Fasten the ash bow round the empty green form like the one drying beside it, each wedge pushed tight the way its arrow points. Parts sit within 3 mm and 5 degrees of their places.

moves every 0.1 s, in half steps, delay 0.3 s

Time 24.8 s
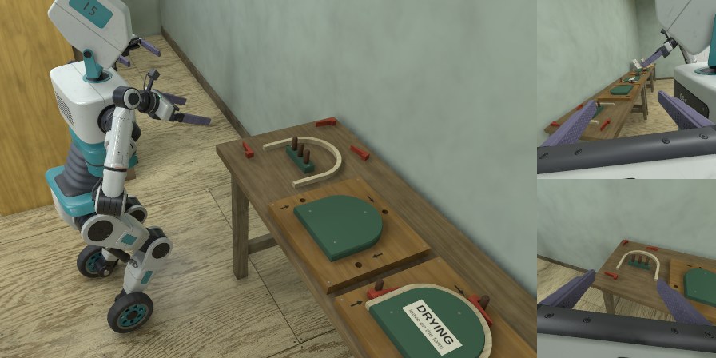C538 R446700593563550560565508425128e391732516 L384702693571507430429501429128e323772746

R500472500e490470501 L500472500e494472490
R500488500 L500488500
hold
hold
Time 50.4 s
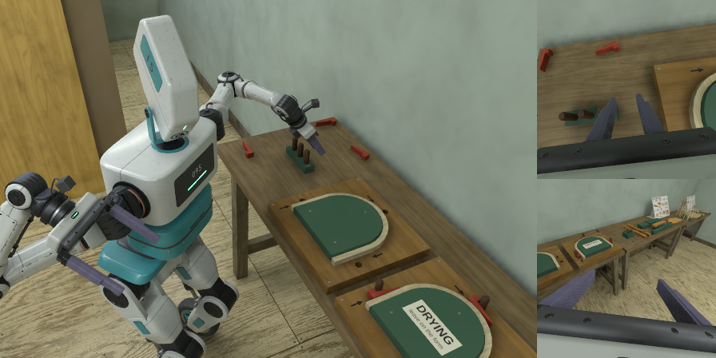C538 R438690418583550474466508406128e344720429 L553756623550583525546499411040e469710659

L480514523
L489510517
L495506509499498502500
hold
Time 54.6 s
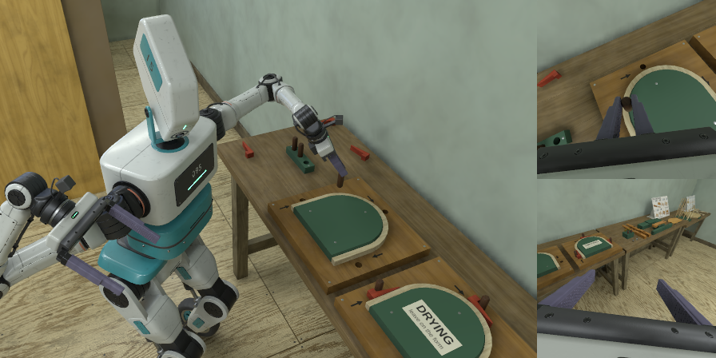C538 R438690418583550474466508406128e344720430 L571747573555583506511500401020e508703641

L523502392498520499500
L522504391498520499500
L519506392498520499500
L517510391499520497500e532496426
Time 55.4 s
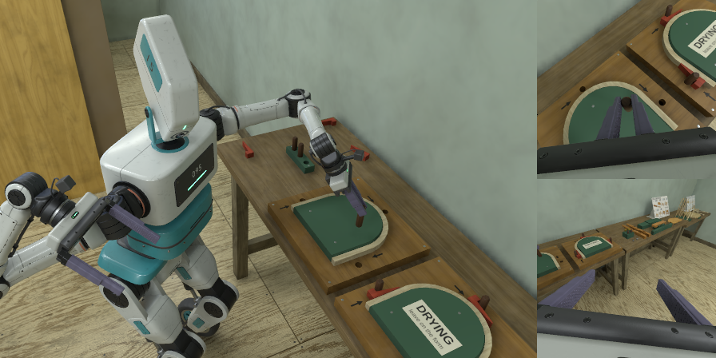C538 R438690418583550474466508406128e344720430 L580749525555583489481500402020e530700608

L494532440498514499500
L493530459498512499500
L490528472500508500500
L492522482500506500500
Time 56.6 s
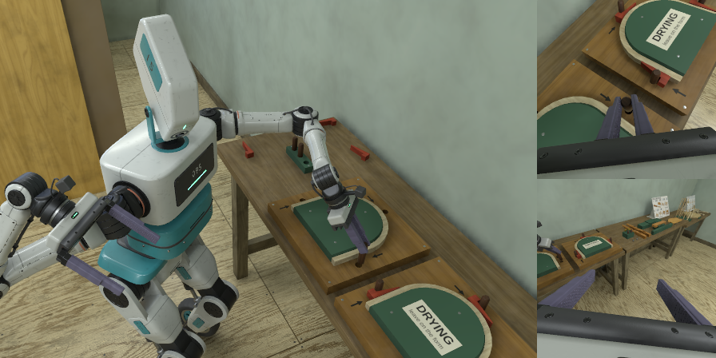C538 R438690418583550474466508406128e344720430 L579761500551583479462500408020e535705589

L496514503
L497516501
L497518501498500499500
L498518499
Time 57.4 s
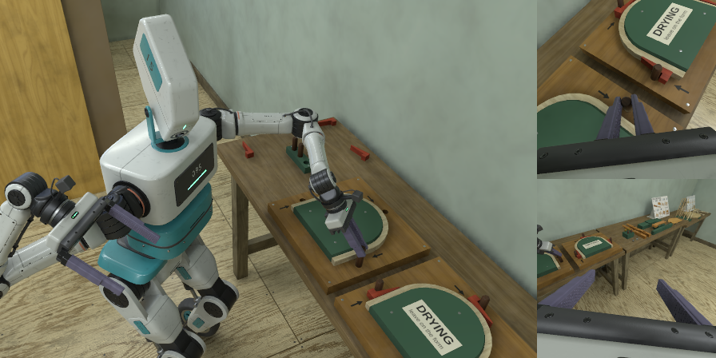C538 R438690418583550474466508406128e344720430 L578765500552583478462500408020e535708590

L498532499
L498532499e500508496
L498530499501500503500e500506496
L498526499e500508496
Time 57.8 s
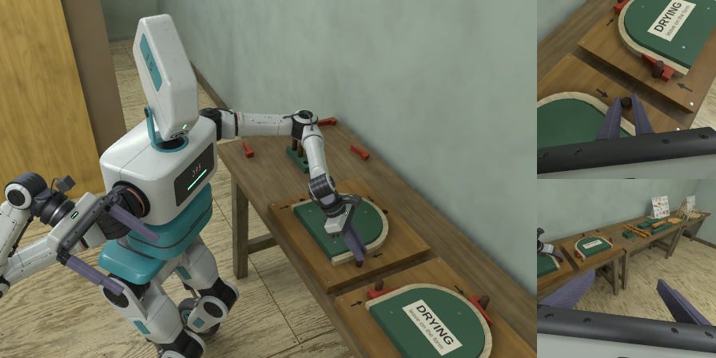C538 R438690418583550474466508406128e344720430 L578770500553582478462500408020e535710590

L498528499e500510496
hold
hold
hold
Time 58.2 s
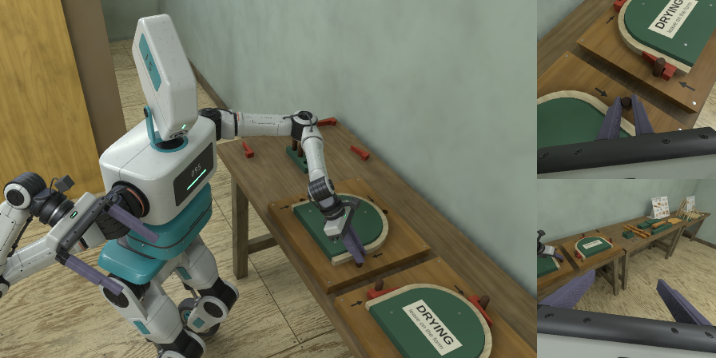C538 R438690419583549474466508406128e344720430 L578772500553582479462500407020e535710589

L498514499501500503500
L500504500500500500513
L500500500
hold
hold
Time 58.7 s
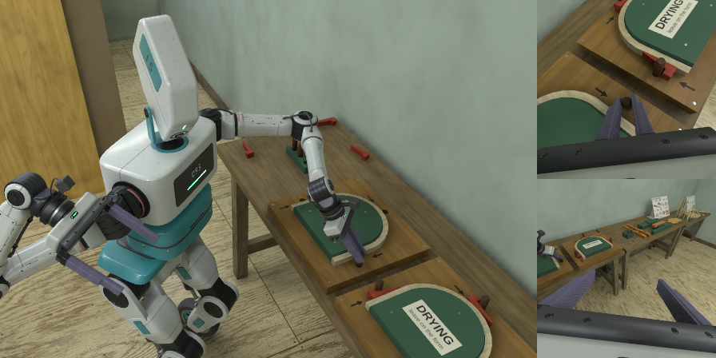C538 R438690418583550474466508406128e344720430 L578772500554582479462501407020e535710589

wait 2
L500498500
L497490501
L494480503
L494468510500498500500
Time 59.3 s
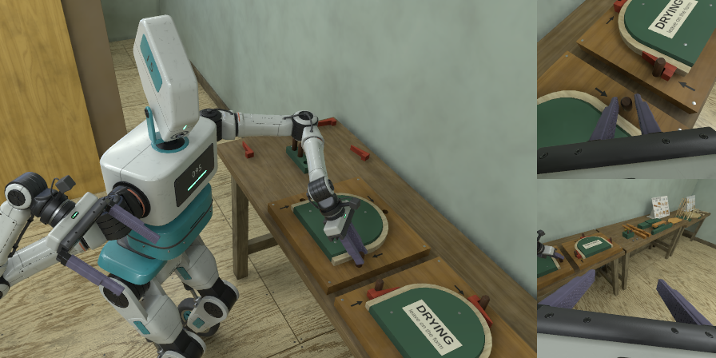C538 R438690418583550474466508406128e344720429 L578772500553582479462500407033e535710590

L501458519500496500500
L510452535500490500500
L517454555500486500507
L519458577500482500500
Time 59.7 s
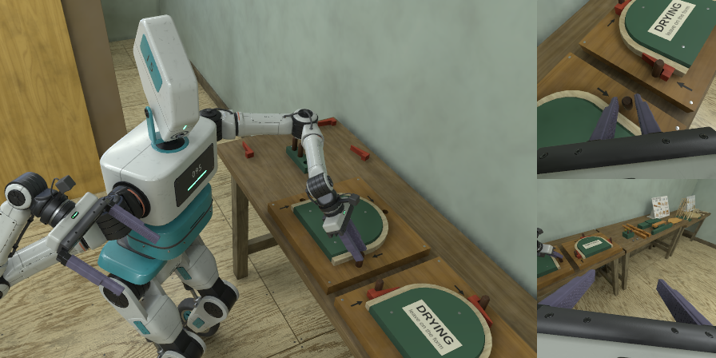C538 R438690418583550474466508406128e344720430 L577767501554582479463500407033e535708591

L516466596502480501500e485478560
L506474604502480501500
L496480610499478502500
L489486611499478502500
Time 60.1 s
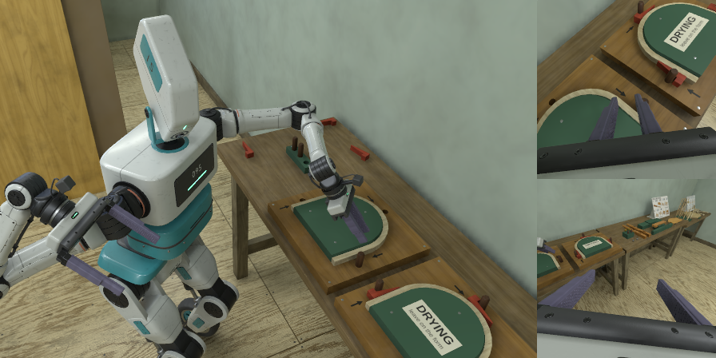C538 R438690418583550474466508406128e344720430 L580758510555582483470500405035e533704599

L485490610502478501500
L480492610502478501500
L477494611502478501500
L476496610502478501500
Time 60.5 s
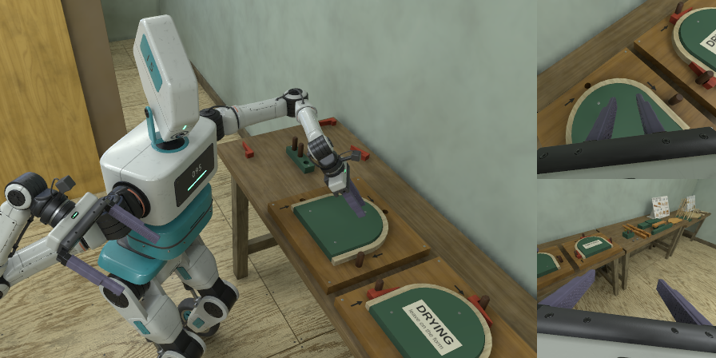C538 R438690418583550474466508406128e344720430 L581753534557582491486500401040e527702616

L474496609502478501500
L472498608500478500500
L471500610499478502500
L468502611501480503500
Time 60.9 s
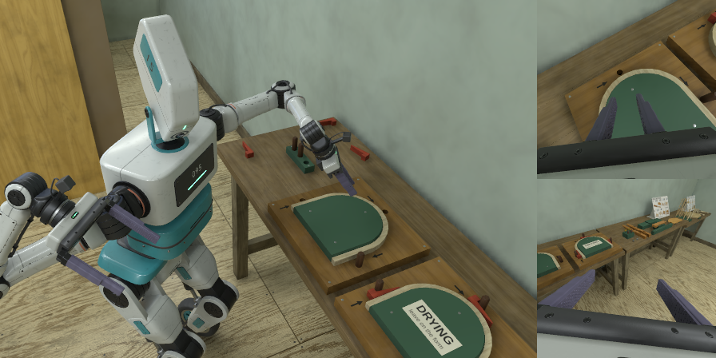C538 R438690418583550474466508406128e344720430 L575751561557582502504500400040e517704632

L465502609502480501500
L462504605502478501500
L462506605502478501500
Re499500502 L460508606500478500500e412516536
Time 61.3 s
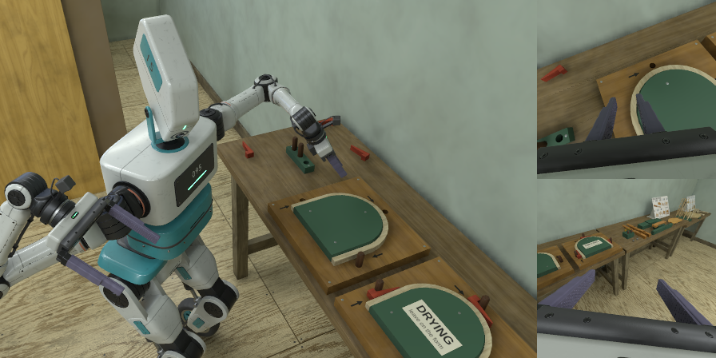C538 R438690418583550474466508406128e344720430 L569751585556582511520500402040e501706646

L458508605499478502500e408522529
L455510601499478502500
L452514599502478501500
L451516592502480501500
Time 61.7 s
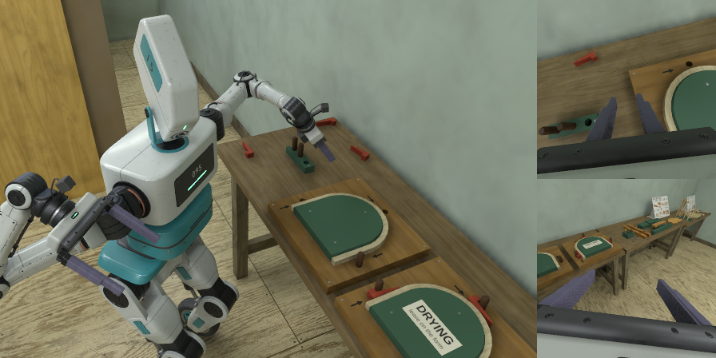C538 R438690418583550474466508406128e344720430 L561752608553582520535500406040e482708656

L452518583502482501500
L454518566500484500500e429512497
L458518552500486500500e438512496
L465516538500488500500e453508494
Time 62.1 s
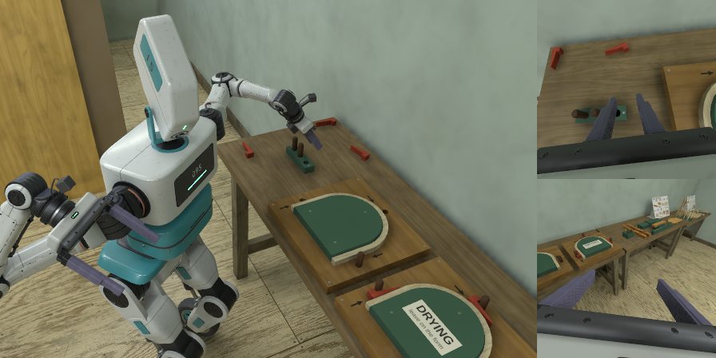C538 R438690418583550474466508406128e344720430 L551755630549583528550500413040e461712659

L471516527502492501500
L479512518500494500500
L483508514
L493504505499498502500
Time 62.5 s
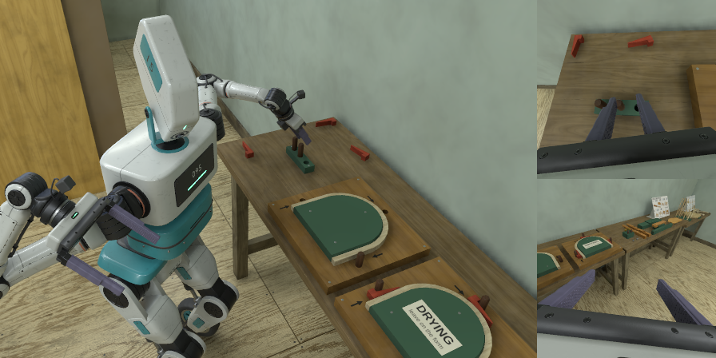C538 R438690418583550474466508406128e344720430 L541758642546583533559500419040e447714659

L497502501
hold
hold
L503510502
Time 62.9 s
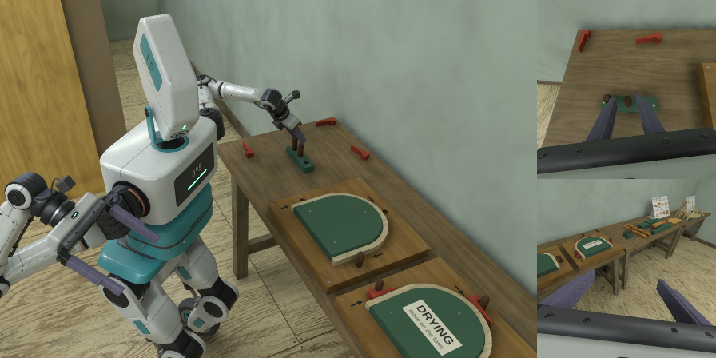C538 R438690418583550474466508406128e344720430 L538760645544583534561500421040e442714658

L507520504
L509528505
L510532508
L510532508
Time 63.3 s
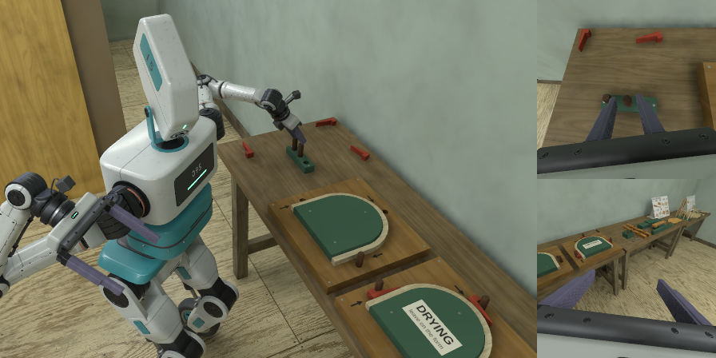C538 R438690418583550474466508406128e344720430 L538761645544583534561500421040e443714658

L508530507
L504524505
L503516504501500498460
Le501508498
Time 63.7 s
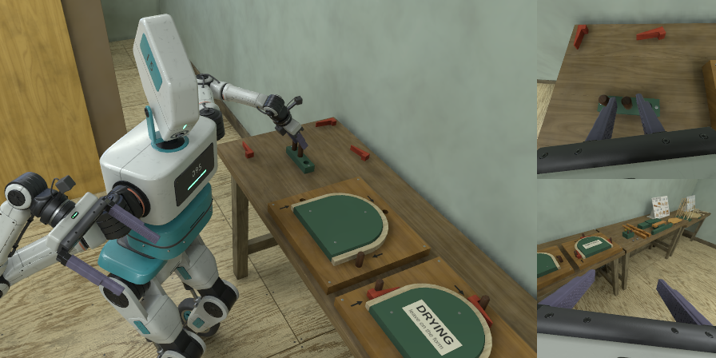C538 R438690418583550474466508406128e344720430 L540768647544583534561500421040e443713658

L500502500500500500500
hold
hold
L500502500
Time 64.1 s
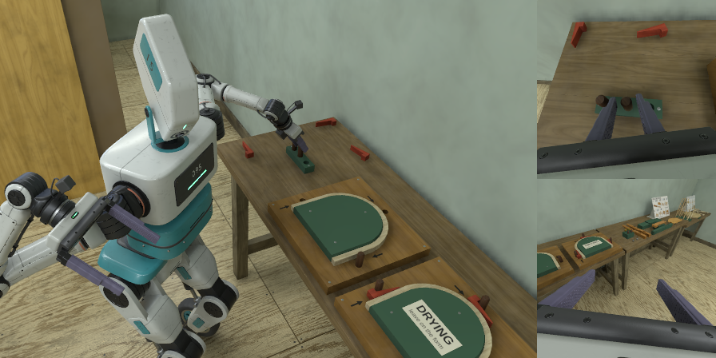C538 R438690418583550474466508406128e344720430 L541772647545583534561500421040e444714658

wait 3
L500492500
L500482500
L500470500
L504462497
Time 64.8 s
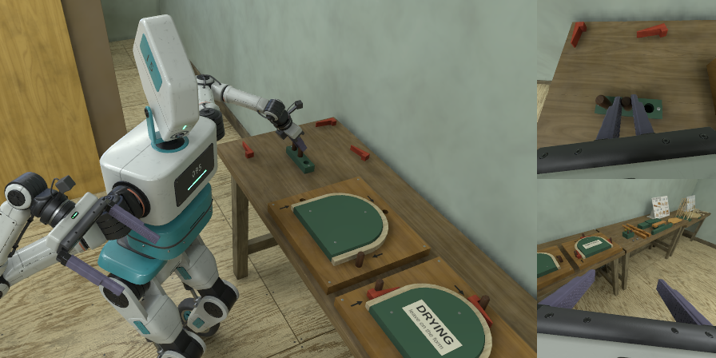C538 R438690418583550474466508406128e344720430 L541772647545583534561500421020e444714658

L510454490500502500500
L519448478500506500500
L535448462500510500500e553500507
L549454445500512500500e577498506
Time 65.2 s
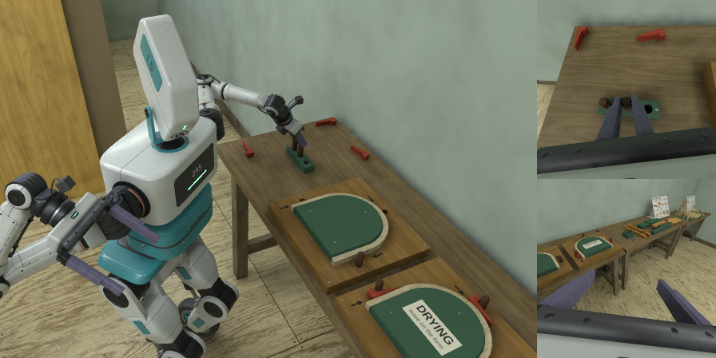C538 R438690418583550474466508406128e344720430 L541766647544583534561500421020e444714658

L561464431500514500500e592490503
L566472422500514500500e603486495
L571480418501516498500
L573486414501516498500
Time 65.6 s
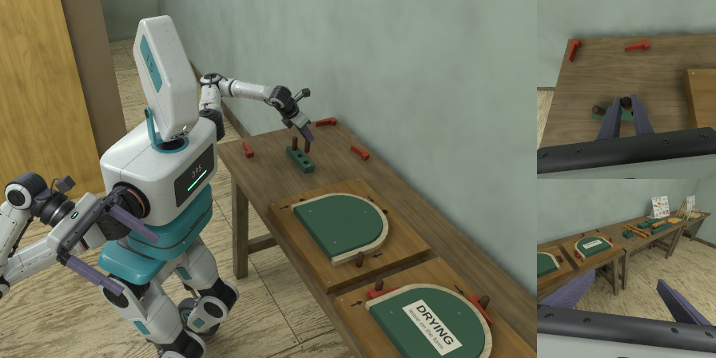C538 R438690418583550474466508406128e344720430 L548755639546583531556500417020e455713659

L573492414500516500500
L573494414500518500500
L573496414499518497500
L573498414499516497500
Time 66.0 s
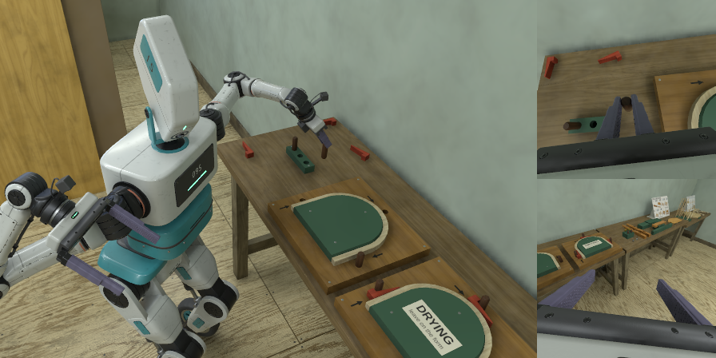C538 R438690418583550474466508406128e344720430 L563750621550583526546500411020e478709657

L573502414498516499500
L573504414498516499500e570486447
L572506416501516498500
L572508416501516498500
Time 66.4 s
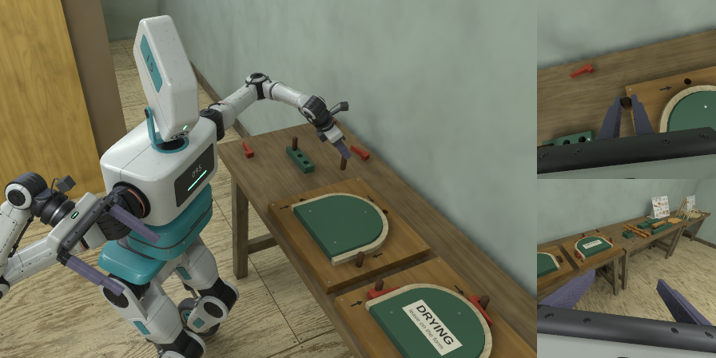C538 R438690418583550474466508406128e344720430 L579749602552583520534500406020e498706648

L569516417499516497500
L566518422499516497500
L557522433499514497500
L549524445498512499500
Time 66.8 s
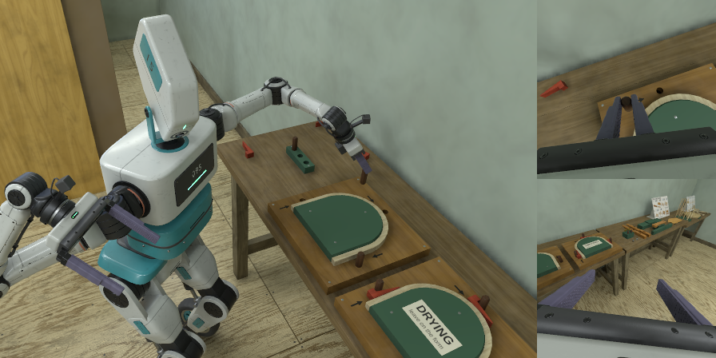C538 R438690418583550474466508406128e344720430 L595751583554583513523501403020e514704635

L537526459500510500500e523502462
L527526472501508498500e513498477
L517520482499506497500e507502488
L510514490e503504495
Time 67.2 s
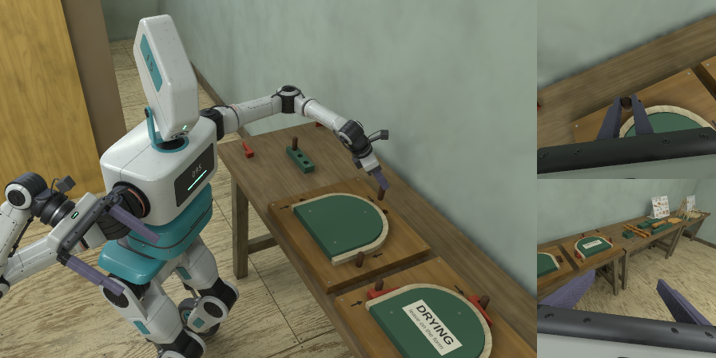C538 R438690418583550474466508406128e344720430 L606755569555583508514500401020e524705623

L505508496500502500500e502502497
L501502498e501502498
hold
hold
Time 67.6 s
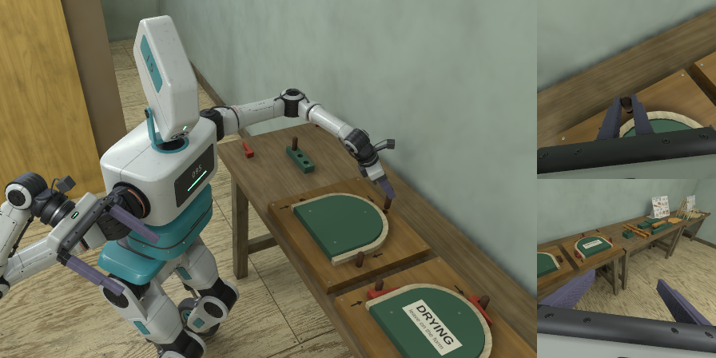C538 R438690418583550474466508406128e344720430 L612760563556583505509500400020e526705619

L497504501
L496510500
L497516501
L499520502
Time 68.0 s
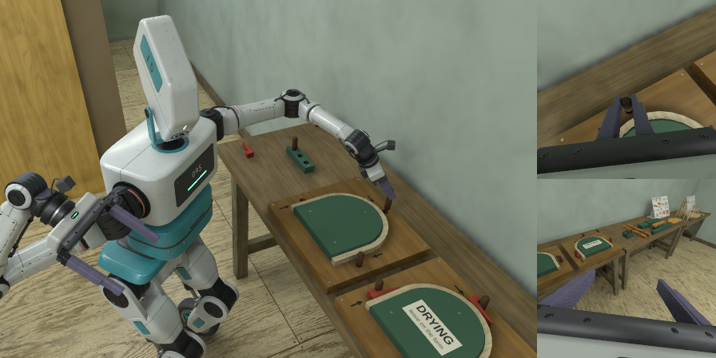C538 R438690418583550474466508406128e344720430 L612761563556583505508500400020e526706618

L499522502
L500522500
L500526500
L500534500
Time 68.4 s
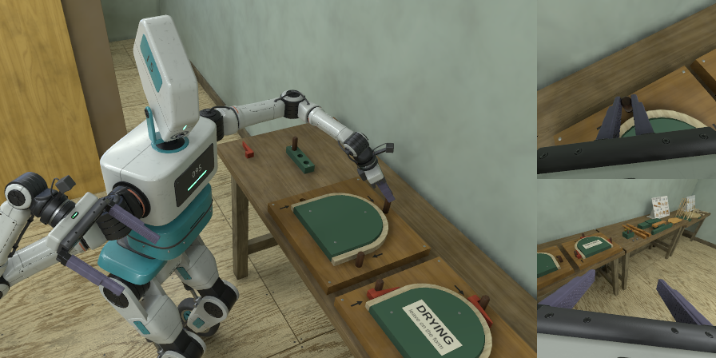C538 R438690418583550474466508406128e344720430 L611763563556583505508500400020e526707619

L500540500
L500542500
L500540500
L502536501
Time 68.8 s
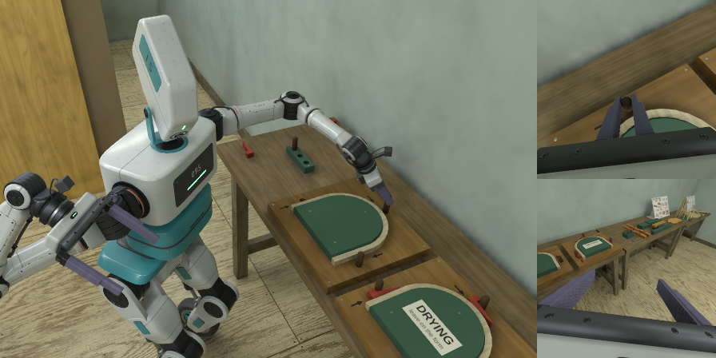C538 R438690418583550474466508406128e344720430 L611767563557582505508500400020e526708619

L500528500
hold
hold
L500514500499500502500
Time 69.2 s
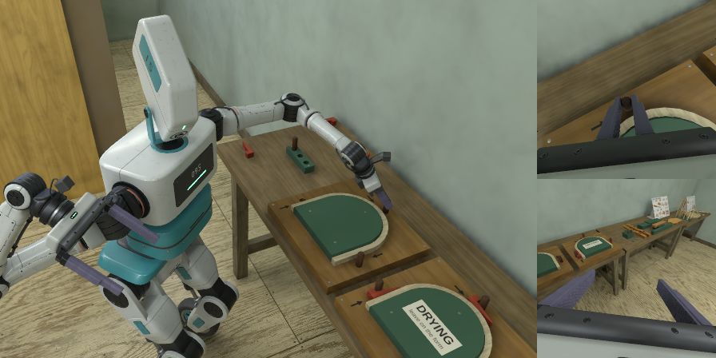C538 R438690418583549474466508406128e344720430 L611772563557582505508500400020e526710618

L500502500500500500513
L500500500
hold
hold
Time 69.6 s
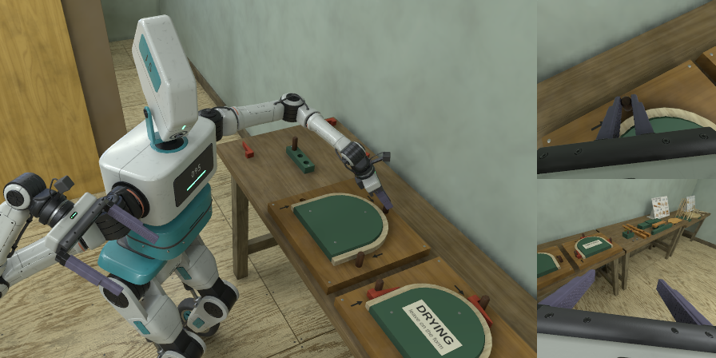C538 R438690418583550474466508406128e344720430 L611772563558582505508500400020e526710619

L500498500
L496490500
L493480501
L488468505500496500500
